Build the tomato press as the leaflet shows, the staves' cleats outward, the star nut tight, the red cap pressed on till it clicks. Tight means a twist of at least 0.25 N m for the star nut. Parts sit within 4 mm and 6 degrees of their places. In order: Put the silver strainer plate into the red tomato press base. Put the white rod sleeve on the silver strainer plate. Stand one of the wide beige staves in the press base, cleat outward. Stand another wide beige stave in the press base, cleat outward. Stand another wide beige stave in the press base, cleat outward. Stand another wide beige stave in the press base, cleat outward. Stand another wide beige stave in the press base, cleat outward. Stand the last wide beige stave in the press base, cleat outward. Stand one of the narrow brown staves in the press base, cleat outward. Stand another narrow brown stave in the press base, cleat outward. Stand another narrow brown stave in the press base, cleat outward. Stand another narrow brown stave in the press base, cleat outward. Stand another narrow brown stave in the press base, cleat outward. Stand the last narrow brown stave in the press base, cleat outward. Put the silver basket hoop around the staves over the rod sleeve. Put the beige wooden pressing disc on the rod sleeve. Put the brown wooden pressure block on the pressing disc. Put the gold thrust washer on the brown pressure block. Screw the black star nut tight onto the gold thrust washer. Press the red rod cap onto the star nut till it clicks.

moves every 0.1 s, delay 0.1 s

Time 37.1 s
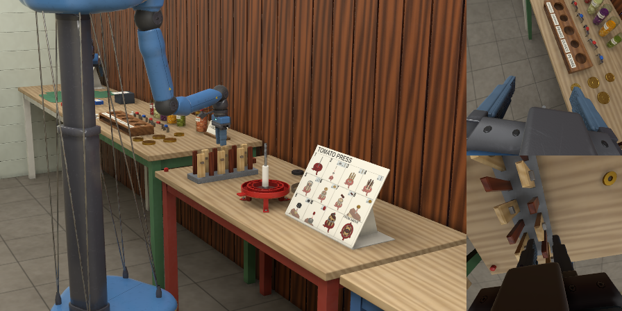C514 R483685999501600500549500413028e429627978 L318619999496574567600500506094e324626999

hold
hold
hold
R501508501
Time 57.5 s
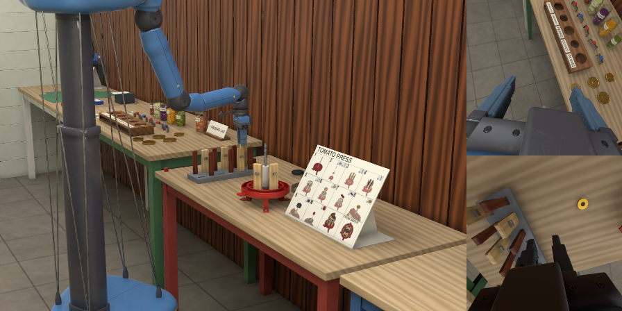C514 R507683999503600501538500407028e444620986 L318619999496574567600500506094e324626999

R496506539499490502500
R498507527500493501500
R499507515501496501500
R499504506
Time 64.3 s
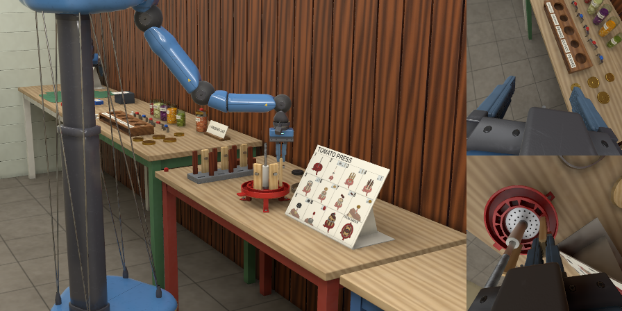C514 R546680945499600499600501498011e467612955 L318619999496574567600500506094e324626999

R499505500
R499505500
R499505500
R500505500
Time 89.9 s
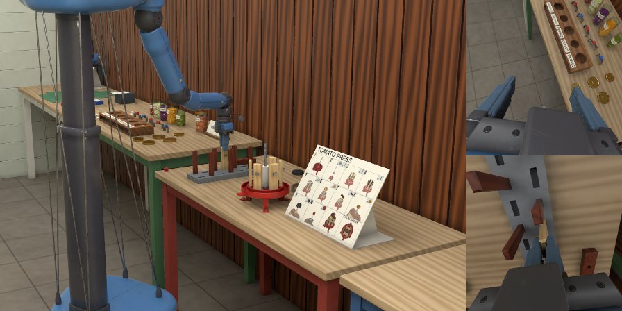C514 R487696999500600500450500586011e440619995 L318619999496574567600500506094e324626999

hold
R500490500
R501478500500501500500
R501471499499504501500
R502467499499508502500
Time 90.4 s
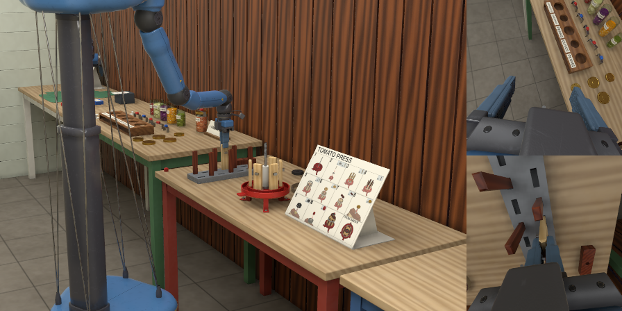C514 R487689999500600500451500587011e439619994 L318619999496574567600500506094e324626999

R505463498498519506500
R509461497497530509500
R512464496497536510500
R514468493499539509500
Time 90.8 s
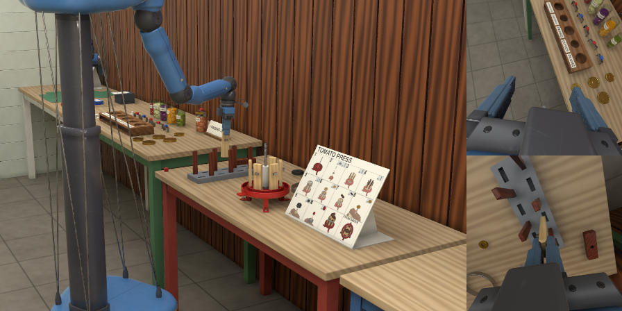C514 R490673999490600499483499599011e445617996 L318619999496574567600500506094e324626999

R515473489500540508500
R516478485501540507500
R518483479502541505500
R519488473501541503500
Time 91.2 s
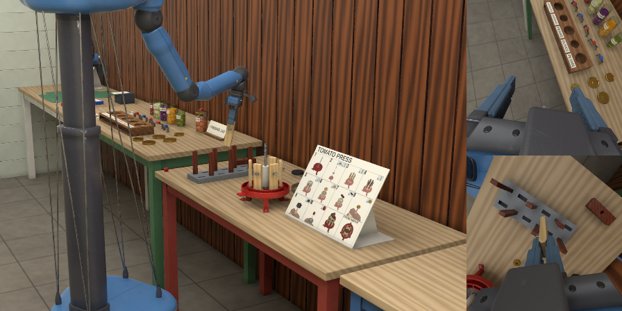C514 R497661999481598510543499590011e449617991 L318619999496574567600500506094e324626999

R519493465500541502500
R520497458500541500500
R520502451498541499500
R520505444496541499500
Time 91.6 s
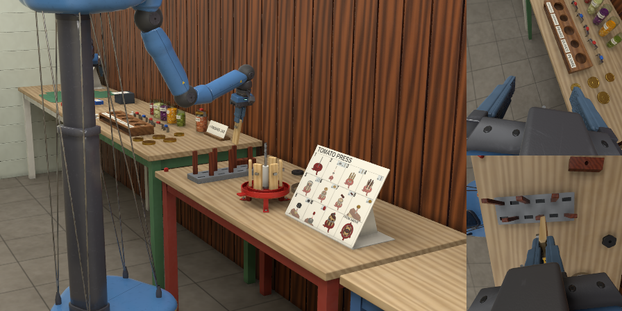C514 R505659999489597521588500547011e445622980 L318619999496574567600500506094e324626999

R518508439495540499500
R517510436494539499500
R516511435493537500500
R515512435493537501500
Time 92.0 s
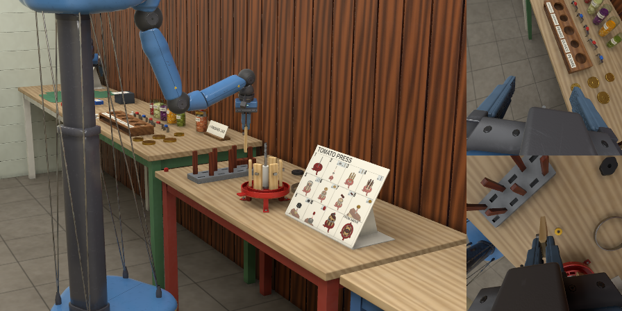C514 R513662999502599516599500488011e439625970 L318619999496574567600500506094e324626999

R515513435493537502500
R514514436494537503500
R513515441495534503500
R512515448495530503500
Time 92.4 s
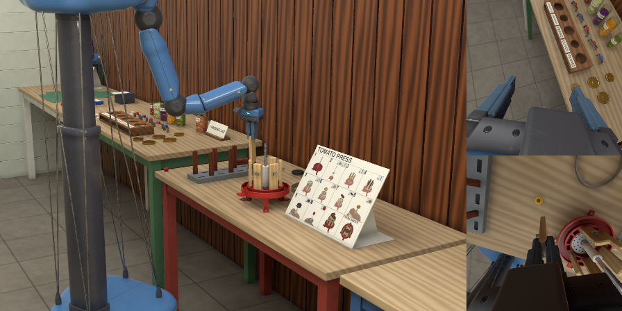C514 R519668979504600506577501437011e439626964 L318619999496574567600500506094e324626999

R509516458496524503500
R506516467498518503500
R505514477498512502500
R503511485498507501500
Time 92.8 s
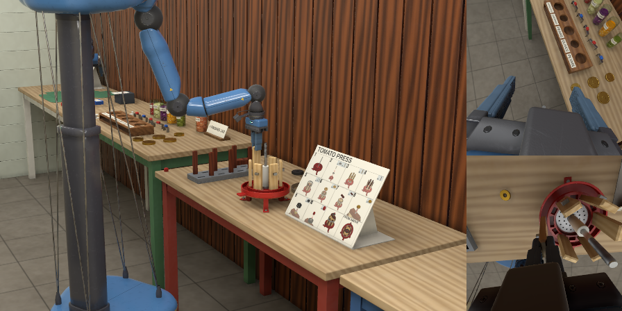C514 R522674961500600501552501415011e443625961 L318619999496574567600500506094e324626999

R501506493
hold
hold
hold
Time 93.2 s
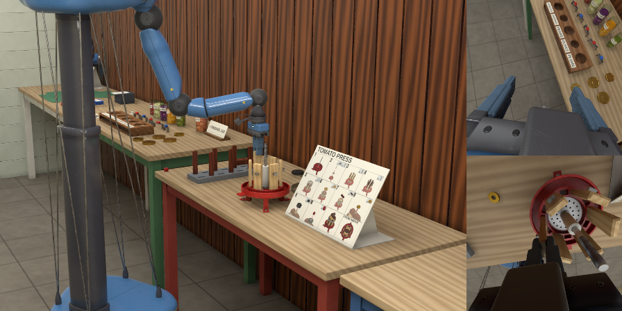C514 R523676959500600500549500413011e443624961 L318619999496574567600500506094e324626999

R500503501
R500505501
R500506500
R500506500
R500506500
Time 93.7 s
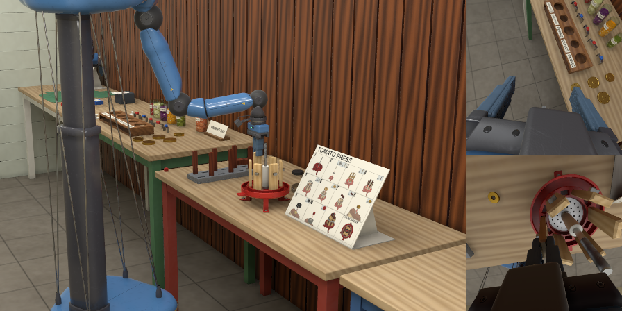C514 R523678959500600500549500413011e443624961 L318619999496574567600500506094e324626999

R499506500
R500506500
R500506500
R500505500
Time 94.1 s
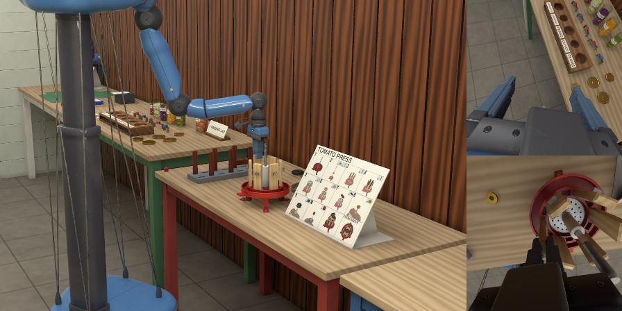C514 R523681959500600500549500413011e443624961 L318619999496574567600500506094e324626999

R500506500
R500506500
R500505500
hold
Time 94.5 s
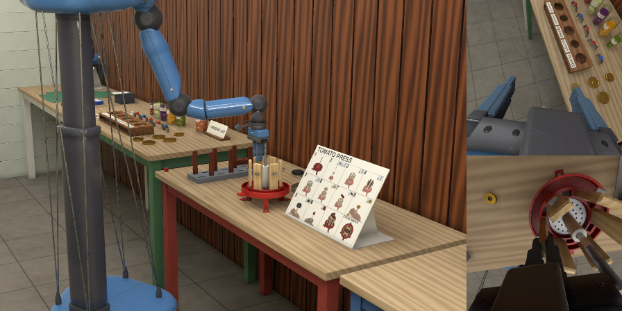C514 R523683959500600500549500413011e443624961 L318619999496574567600500506094e324626999

hold
hold
R500503500500500500510
R500503500500500500509
hold
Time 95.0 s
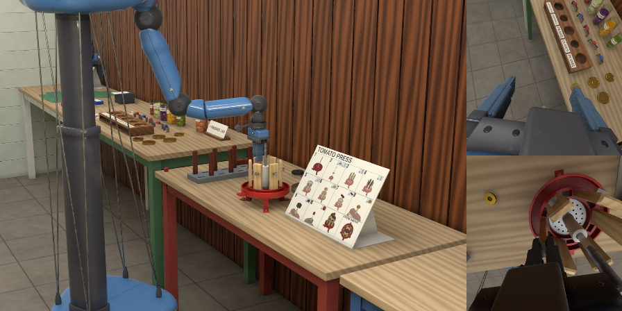C514 R523683959500600500549500413011e443624961 L318619999496574567600500506094e324626999

hold
hold
hold
R499498500
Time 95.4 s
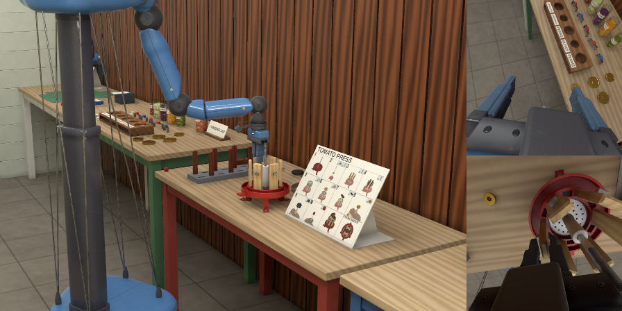C514 R523684959500600500549500413020e443625961 L318619999496574567600500506094e324627999

R499489500
R499480501500500500508
R495479507501500499500
R488483516501500498500
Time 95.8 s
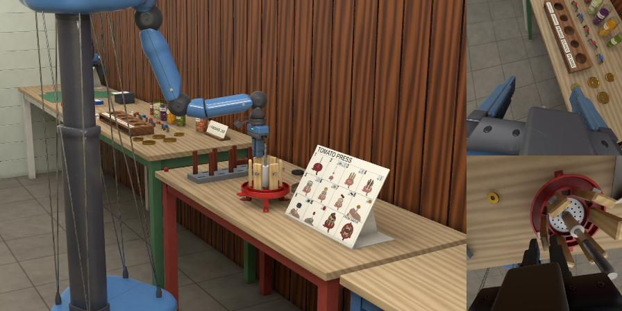C514 R522677960501600500549500413022e442625961 L318619999496574567600500506094e324626999

R479491531502500497500
R471497544502500497500
R465502550502500496500
R462506553503499495500
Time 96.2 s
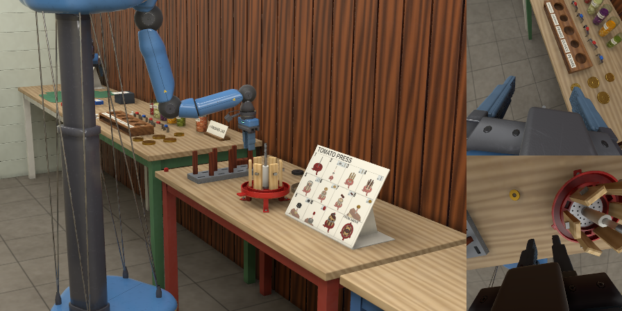C514 R510674978506600502549499413028e428628964 L318619999496574567600500506094e324626999

R462509554504499495500
R463510554504500496500
R463511553503500496500
R463511553503499495500
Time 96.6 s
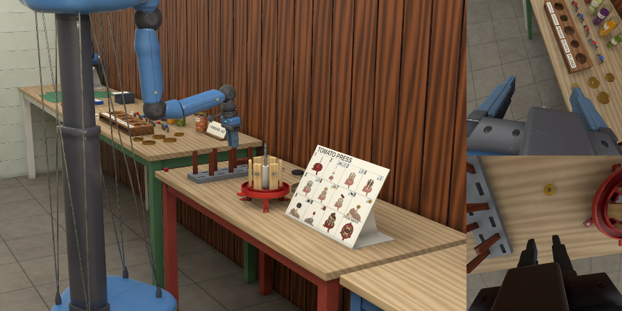C514 R494678999513599507549499413028e415629962 L318619999496574567600500506094e324626999

R463510554504499495500
R464510553504500496500
R467510547504500497500
R473510538503499497500
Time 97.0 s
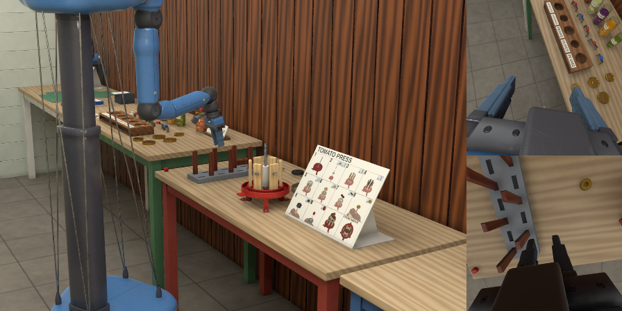C514 R478682999520597511550500413028e412629959 L318619999496574567600500506094e324626999

R482511527502499498500
R490511517502500499500
R495507507
hold
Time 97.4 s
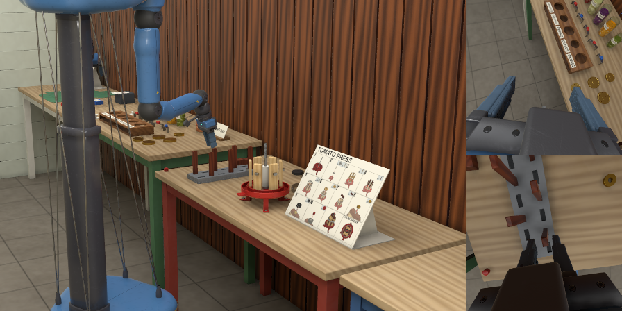C514 R473686999522597513550500413028e413629960 L318619999496574567600500506094e324626999

R500501500
hold
R500502500
R500507500
R501514500
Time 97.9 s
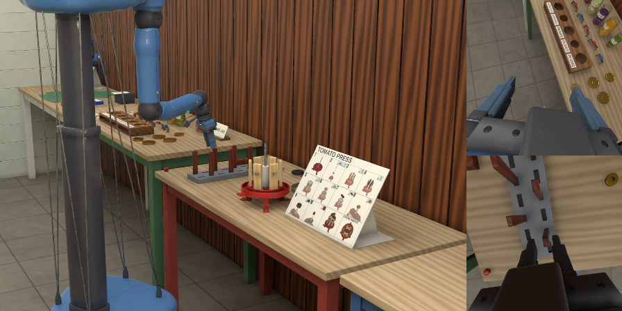C514 R473687999522597513550501414028e413629960 L318619999496574567600500506094e324626999

R501519500
R500520500
R500516500
R500510500500500499472
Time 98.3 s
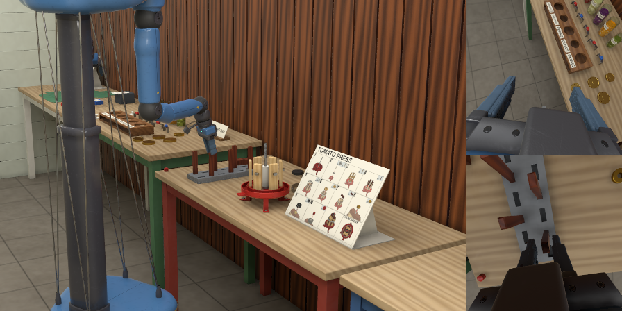C514 R473695999522597513550501414028e413629960 L318619999496574567600500506094e324626999

hold
hold
R500501499
hold
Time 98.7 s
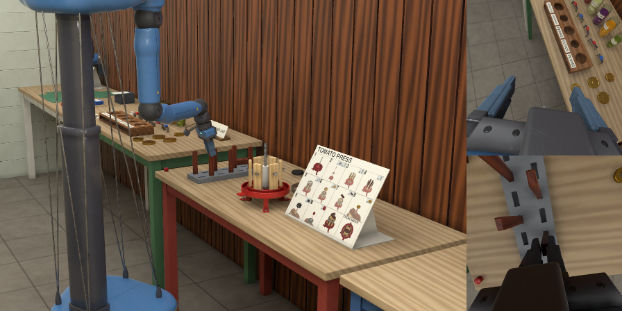C514 R473696999523596513550500414011e413629960 L318619999496574567600500506094e324626999

hold
R500501500
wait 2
R500491500
R500481499
R501477497
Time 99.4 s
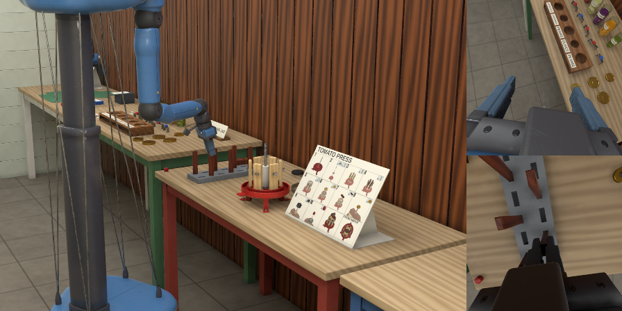C514 R473693999523596513550500414011e413629960 L318619999496574567600500506094e324626999

R504479491499501501500
R509483477499503502500
R515487462498505503500
R519490450498506504500
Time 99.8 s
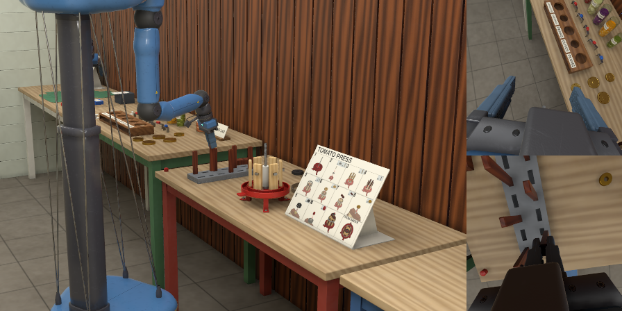C514 R476684999521597512548500412011e410629957 L318619999496574567600500506094e324626999

R521492443498507504500
R521492440498507503500
R521492440497507503500
R521492440497508503500
